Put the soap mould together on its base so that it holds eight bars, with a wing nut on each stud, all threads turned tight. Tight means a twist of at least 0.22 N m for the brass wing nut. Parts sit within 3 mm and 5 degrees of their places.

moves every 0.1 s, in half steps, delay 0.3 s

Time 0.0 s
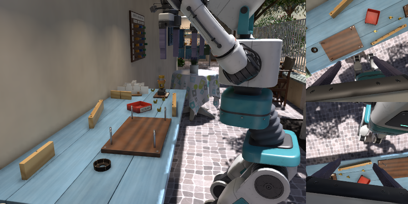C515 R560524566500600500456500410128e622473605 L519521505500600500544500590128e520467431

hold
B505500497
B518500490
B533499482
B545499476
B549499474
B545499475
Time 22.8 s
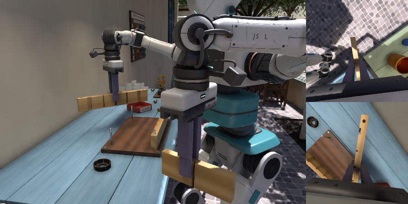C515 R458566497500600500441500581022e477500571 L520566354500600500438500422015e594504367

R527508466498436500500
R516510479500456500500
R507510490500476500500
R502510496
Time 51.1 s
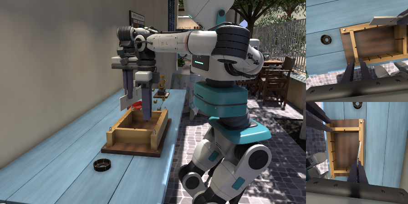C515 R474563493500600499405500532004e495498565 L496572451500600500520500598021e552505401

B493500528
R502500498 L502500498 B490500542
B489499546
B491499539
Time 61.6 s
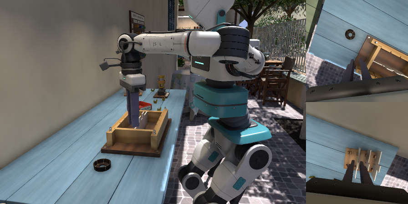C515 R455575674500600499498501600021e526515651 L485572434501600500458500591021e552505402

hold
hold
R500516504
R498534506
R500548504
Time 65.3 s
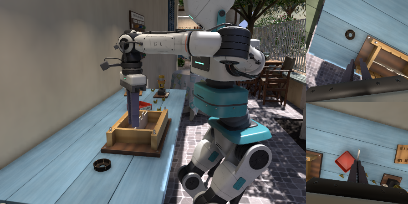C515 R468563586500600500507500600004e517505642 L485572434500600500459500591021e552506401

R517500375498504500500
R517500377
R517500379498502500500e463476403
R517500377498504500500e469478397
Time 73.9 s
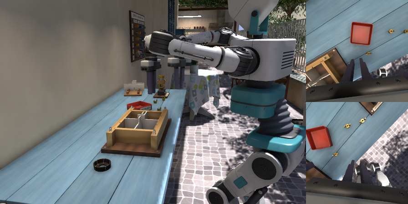C515 R539571581500600500592500539022e609499609 L500571553500600500554500584021e509505479

B487501463
B490500471
R498500498 B493500479
L500500500 B496500486
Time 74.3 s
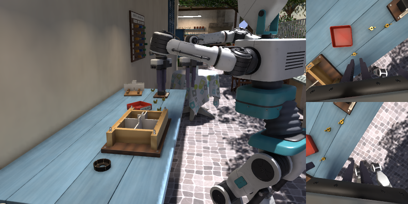C515 R556571589500600500597500524022e629499606 L512572568500600500567500574021e510506493

L498500498 B499500493
B504500493
B513500483
B524499468
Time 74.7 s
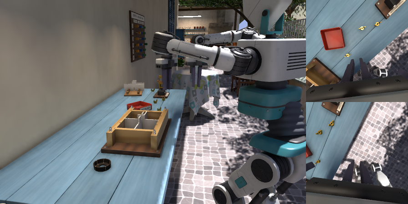C515 R564571592500600500599500517022e638499604 L519571574500600500572500569021e511506500

L502502506 B533498455
R502502504 B540498444
R502500502 B546498436
B550497431
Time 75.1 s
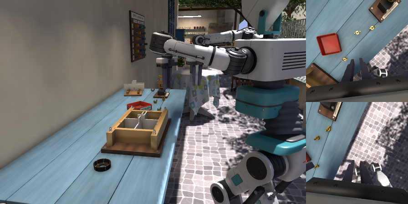C515 R566571600500600501599500512022e641499609 L520571585500600500576500565021e508506511

L500502502 B552496429
B552496429
B549497432
B544498438
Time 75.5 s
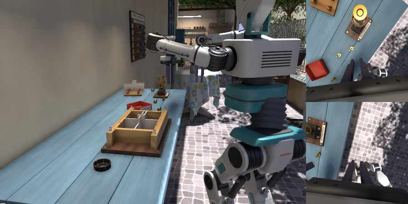C515 R576571632500600500600500492022e652499625 L528571625500600500587500550021e502506555

B538498447
B531498458
B522499470
L498498498 B511500483
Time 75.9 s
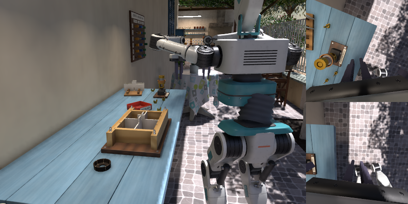C515 R595572663500600500596500471022e667499640 L547572667500600499595500530021e506506604

R496498498 L496498496 B506500499
B512500516
B525501533
R498504504 L498504504 B539502548
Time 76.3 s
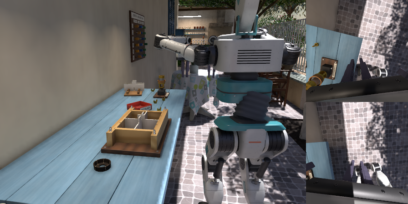C515 R606572676500600500592500462022e675499646 L558572685500600499598500521021e512506626

L496504502 B548503558
B552503563
B550502561
B544502554
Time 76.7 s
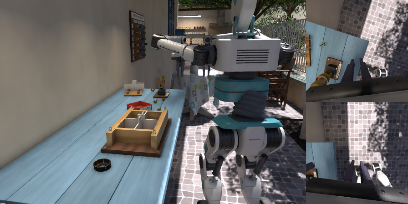C515 R597571681500600500595500469022e666499660 L549571686500600500596500528021e505506624

B534502541
B520501525
R502498498 L502498498
L506496498
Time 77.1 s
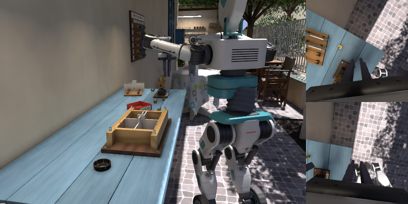C515 R570572697500600500599500489022e644499688 L522572692500600500588500547021e493506622

hold
R500500502
L498502502
hold
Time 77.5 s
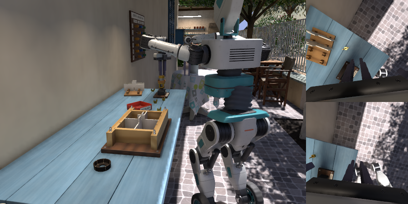C515 R564572700500600500600500494022e639499694 L516572693500600500586500551021e491506622

hold
hold
L476500502500486500500
L449500506500470500500
L425500511500456500500
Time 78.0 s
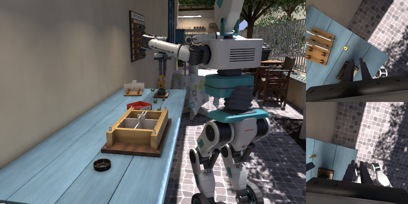C515 R564571699500600500600500493022e639499693 L516572693500600500586500551021e491506622

L407500513500444500500
L395500512500438500500
L391500514500436500500e503500508
L391500516500434502500e511496519
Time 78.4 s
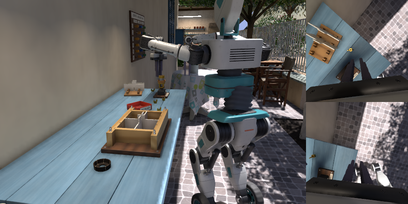C515 R564571699500600500600500493022e639499693 L509572694500600500577500563021e490507621

L393502516502436502500
L407510513502446502500
L429516511500458502500
L457516507500474502500
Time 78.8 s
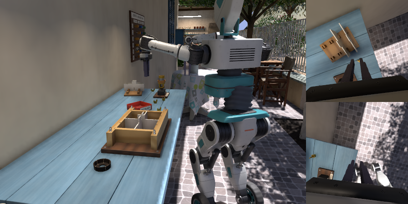C515 R564571699500600500600500493022e639499693 L482571697501600499533500595021e491507623

L482514505500488502500
L492512503502494502500
L494510502
hold
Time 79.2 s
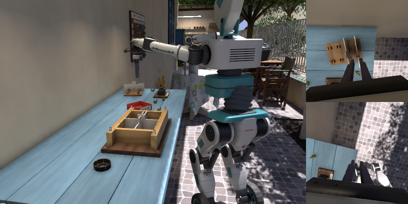C515 R564571700500600500600500493022e639499693 L466574699501600500500500600021e494511630

hold
hold
hold
L504516504498502500500
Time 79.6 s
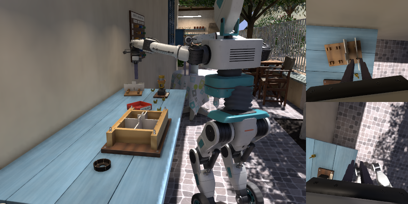C515 R564571699500600500600500493022e639499693 L465576699501600500497500600021e494512630

L506534506498504500500
L504548504500504502500
L500552502
L500544500
L502528500500500498479
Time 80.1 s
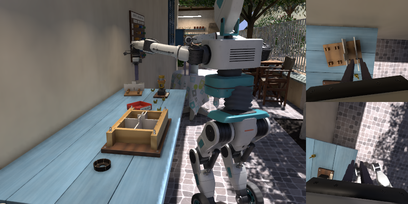C515 R564571699500600500600500493022e639499693 L465579700501600500499500600021e494513631

L502514500
hold
hold
hold
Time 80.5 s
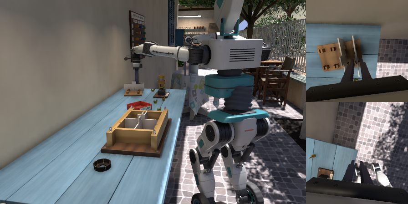C515 R564571699500600500600500493022e639499693 L465589700500600500500500600021e493517631

hold
L498496500
L498478500
L500456502e504476500
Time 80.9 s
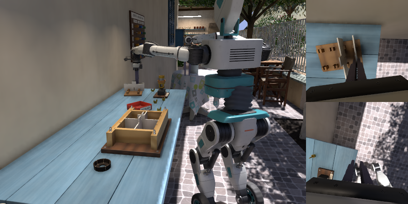C515 R564571699500600500600500493022e639499693 L466590700500600500500500600003e493518631

L502432500e506464500
L504414500e510462503
L510414501500508500500e510464503
L526424502500518500500e508462501
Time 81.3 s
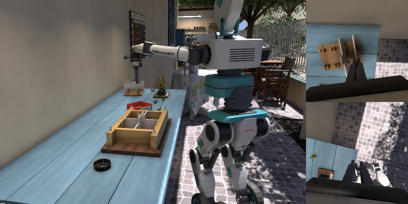C515 R564571699500600500600500493022e639499694 L465585700500600500500500600003e493515631

L552448506498534502500e505470492
L572470509498546500500
L570488509500546500500
L556498506500538498500
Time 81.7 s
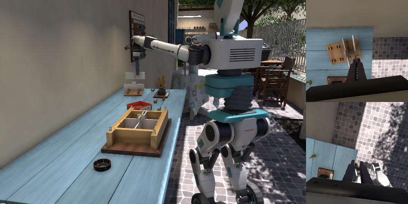C515 R564571699500600500600500493022e639499693 L468567701500600500506500600003e495507631

L532500502500522498500
hold
hold
hold
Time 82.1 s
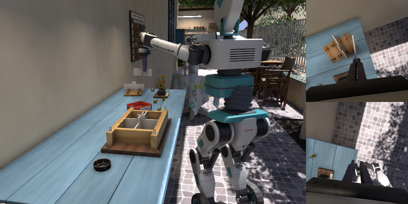C515 R564571699500600500600500493022e639499693 L483563702499600500539500592003e495504629

B499500501
B493500509
B481500523
R498498496 L498498496 B469499539
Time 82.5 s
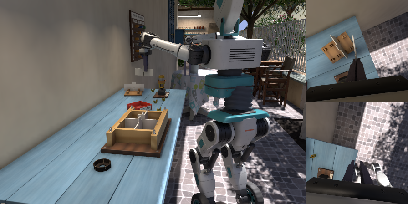C515 R564571699500600500600500493022e639499693 L484563702500600500541500591003e495504629

B459498552
L498498496 B452497562
R500500498 B448497566
B448497566
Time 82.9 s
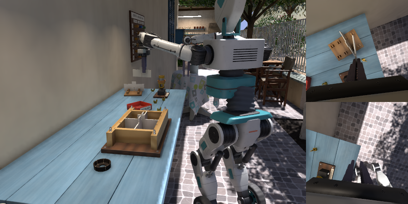C515 R560572689500600500600500500022e635499687 L480563686500600499535501594003e496504613

B452497561
R500500502 B460498553
B470499540
L500502504 B481499525
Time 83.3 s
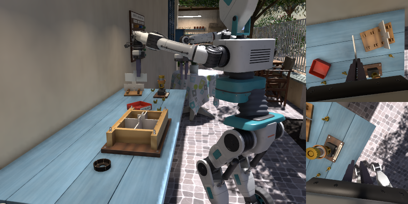C515 R552571653500600500598500520022e626499668 L474563635500600500516500599003e504504567

R500502504 B493499510
R502502506 L502502506 B500500507
B501500515
B500500528
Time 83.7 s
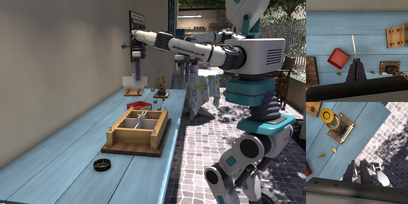C515 R551571631500600501595500532022e622499654 L476563602500600501503499600003e514504539

R500498494 L498498494 B499500540
B499500549
B499500557
B499500564
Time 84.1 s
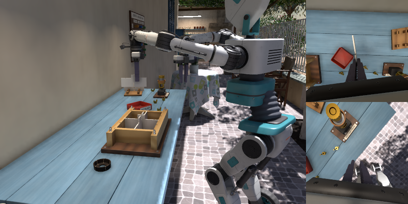C515 R548572627500600500593500537022e618499654 L474563595500600500498500600003e516504533

R498500498 L500500498 B499500570
B499500574
L500500498 B499500575
B499500575
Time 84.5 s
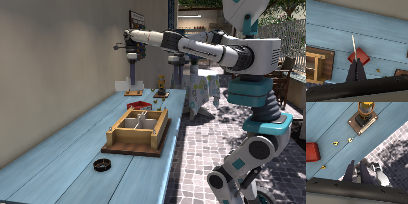C515 R538571609500600500585500553022e602499648 L471563565500600500481500598003e522504511

B499500574
B500500572
B500500567
B499500560
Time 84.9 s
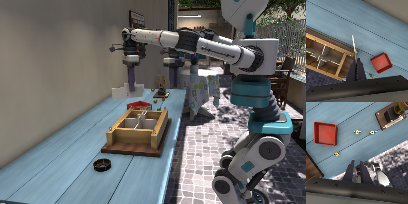C515 R529571583500600500571500571022e583499635 L474563524500600500458500591003e537504484

B499500552
R502498502 L502498502 B500500543
L500500504 B500500533
R498500502 B500500522
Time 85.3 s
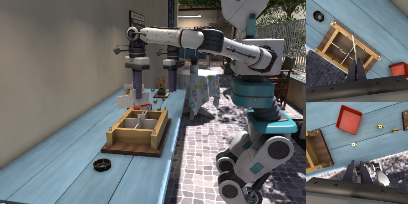C515 R527572558500600500554500584022e568499621 L485563490500600500440500580003e555504463

B500500511
R500500502 L498500502 B503500507
B513500516
B526501533
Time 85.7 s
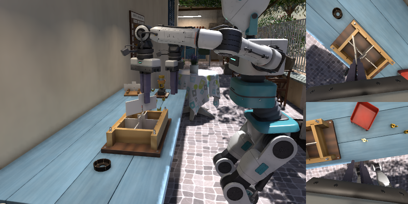C515 R528571547500600500545500589022e562499613 L493563474500600500432500574003e566504455

L498504496 B538502548
R498504496 B546502558
L500500498 B550503565
B552503567
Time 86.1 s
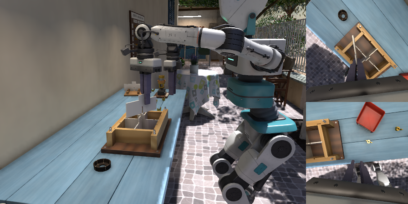C515 R523571540499600500540501592022e553499609 L493563466500600500428500569003e566504451

B550503564
B545503557
B536502547
B525501533
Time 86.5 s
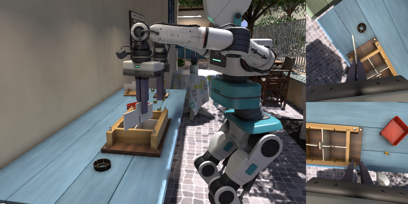C515 R507571516500600500521500598022e524499589 L492563437500600500416500554003e567504437

R502498502 B512500516
R500498504 L500496504
hold
R500498502
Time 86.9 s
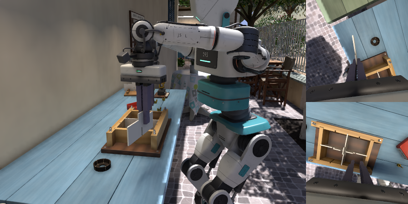C515 R498572496500600500506500600022e504499571 L495563416500600500409500541003e569504427

hold
hold
L500500500
hold
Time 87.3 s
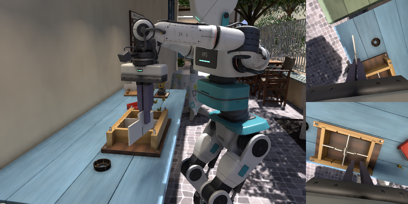C515 R498571496500600500506500600022e503499571 L495563416500600500409500541003e569504427

hold
R498500504 L500500504500502500500
R490500525 L498500522500516500500
R478500553 L497500546500534500500
R466500582 L493498574500554500500
R458500601500498500500 L491498594500568500500
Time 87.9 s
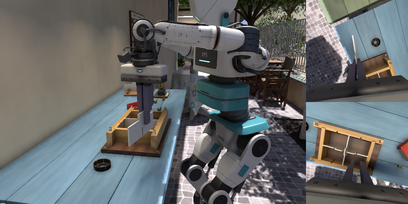C515 R497571496500600500506500600022e503499571 L495563416500600500409500541003e569504427

R454500611 L490500604500576500500e485492511
R454500613 L490500608502578500500e479490516
R453500615 L490500608502578498500e474494520
R453500615 L490500606500578498500e468498524
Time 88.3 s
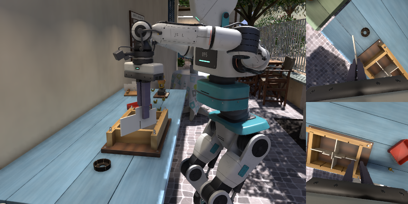C515 R492571510499600500506500600022e497497588 L494563428500600500426500567003e568504427

R453498615502498500500 L491506594500570500500e470500522
R453500615 L494512576502556500500e477502518
R454500613 L497514546502536500500
R455500615 L496514522502520502500
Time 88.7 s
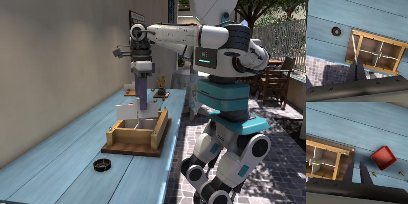C515 R480571538499600499505501600022e495497612 L491563455500600499485501599003e562503432

R459500615 L497510510
R465500618502498500500 L500508506
R469500618e539516575
R471500620e543512569
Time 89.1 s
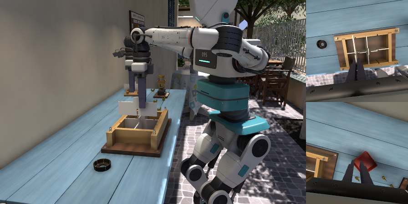C515 R469571564499600499504501600022e499501634 L490566466500600500517500599003e559504434

R473500620500498500500
R475500620
R473500620
R473500620502498500500
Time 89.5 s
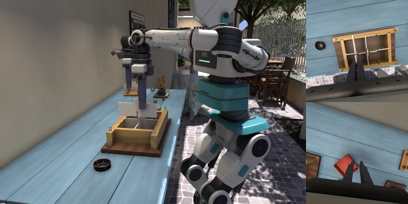C515 R462571591499600499503501600022e508505651 L490567467499600500517500599003e559504434

R477500621
R481500621 L500500500
R489500622
R495500622502498500500
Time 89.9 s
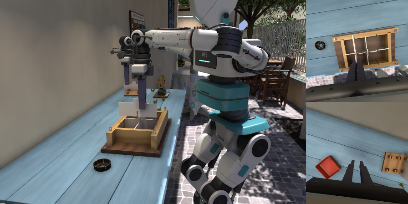C515 R456571618500600499502501600022e517511663 L490567467499600501517500599003e559504434

R503500623
R505500623502498500500
R507500623
R507502621502498500500
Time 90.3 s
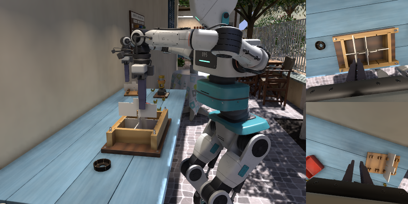C515 R454571645500600499501501600022e524515669 L490567467499600500517500599003e559504434

R506508607e508496503
R503514588
R500516554
R500518524
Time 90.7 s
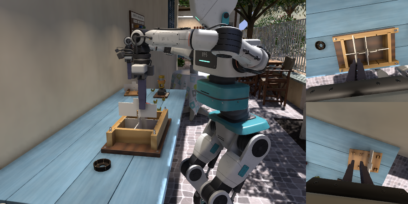C515 R455571669500600499500501600022e529518673 L490567467499600501517500599003e559504434

R499514510
R500510506
hold
hold
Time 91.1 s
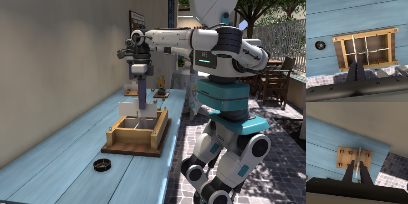C515 R456575685500600499499501600022e529518673 L490567467499600500517500599003e559504434

hold
R498516504 L500508500
R495532508 L502518500500502498500
R496546506 L502526498
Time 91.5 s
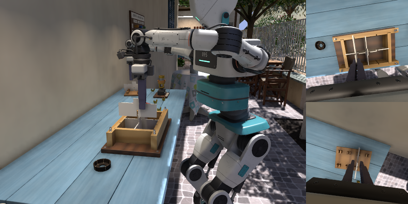C515 R456576686500600500499500600022e529518673 L490567467499600500517500599003e559504434

R498552502 L500526498
R500544502 L502522500
R500528500502500502479 L500518500
R502514500 L500520500
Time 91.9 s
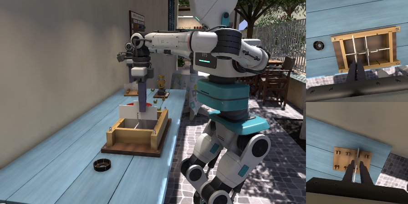C515 R455583687500600500499500600022e528519672 L491571467500600501518499598003e558506434

R500504500500500500500 L500524500
L500528500
L500528500
L500526500
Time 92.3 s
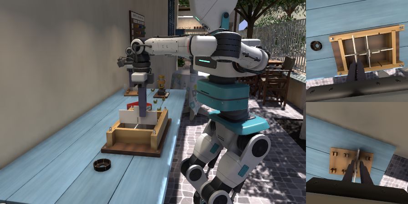C515 R455590688499600501499499600022e529521673 L491575467500600501518499598003e558508434

L500526500
L500526500
L500526500
L500522500
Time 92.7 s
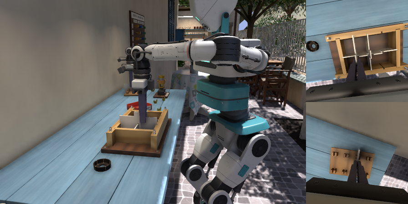C515 R455590688500600500499500600004e529521673 L491581467500600501517499598003e558511433

R500496500 L500514500e498498502
R500476500 L500506500
R500450500
R502424498
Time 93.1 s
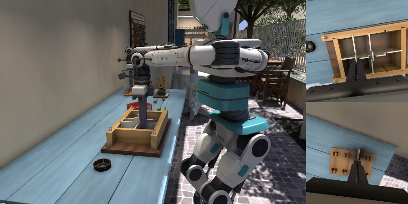C515 R455590688500600500499500600004e529521673 L491587467500600500517499598003e557514433

R500408496
R501412482
R503428460 L500500500
R505456426
